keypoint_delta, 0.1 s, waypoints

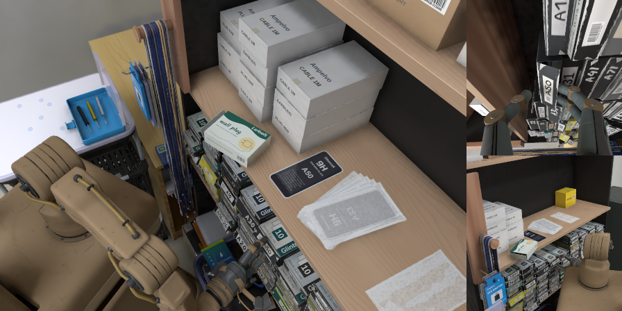R 65 821 402, 67 1 74, 0 100 0, 36, tips 0 -25 122, 10 24 123, -10 24 123. Camera 1029, 0 78 63, 100 0 0

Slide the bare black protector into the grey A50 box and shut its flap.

R492484495497495502499504500t500499500i500500500m500500500
